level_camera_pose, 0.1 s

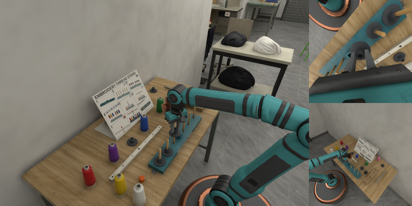R 118 747 834, 0 100 0, -89 0 -46, 26. Base. Camera 883, 0 57 82, 100 -1 0
R529687459500600500411500454026 B500500500

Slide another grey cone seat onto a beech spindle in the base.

R529697459500600500411500454000
